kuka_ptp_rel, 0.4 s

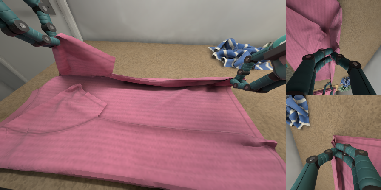R joints 57 73 -70 130 39 -70 -100, 432 -248 867, 51 -1 -86, -86 -1 -51, 0, tips 0 2 142, 12 13 145, -12 10 145. L joints 105 87 -107 125 -86 48 56, 407 241 965, 21 -24 -95, 98 2 22, 0, tips 0 3 146, 12 -9 147, -12 -10 147. Torso joints 486. Base. Head 6 49. Camera 186 8 1040, 66 7 -75, 10 -100 0

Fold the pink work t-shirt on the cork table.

R: PTP_REL {A1 -4.64, A2 0.02, A3 -1.21, A4 4.18, A5 -12.08, A6 -1.41, A7 5.42}
L: PTP_REL {A1 -6.31, A2 7.74, A3 -1.67, A4 8.48, A5 -6.67, A6 -9.36, A7 0.17}
